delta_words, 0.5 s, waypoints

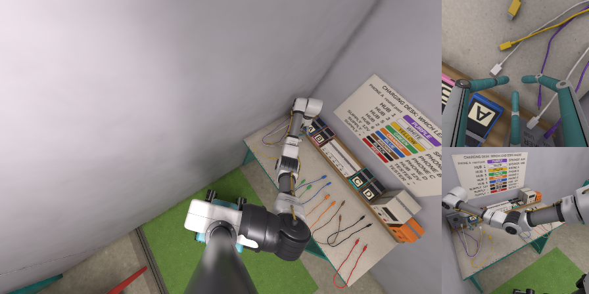R 510 1092 526, 7 100 -5, -53 8 84, 28, tips 0 -20 199, 18 10 200, -18 10 199. Base. Camera 1143, 0 93 36, 100 0 0

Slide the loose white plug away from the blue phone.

R right 4 away 2 tipaway 1 cw 7 tipleft 3 open 1t500500500i501501500m500500500 B500500500
